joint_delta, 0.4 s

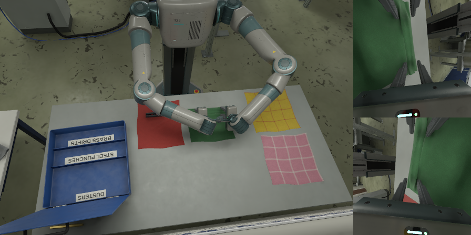R joints 79 6 -97 69 119 -97 -26, 498 32 921, -66 1 -75, 75 -1 -66, 35. L joints 90 27 -117 82 127 -92 -44, 501 187 920, -68 0 -73, -73 1 68, 35. Torso joints 759. Base. Camera 1074 -201 2045, -45 9 -89, 12 99 4

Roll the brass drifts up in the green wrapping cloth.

R577573494716411598624500 L559532507621441583580500 T501 B500500500
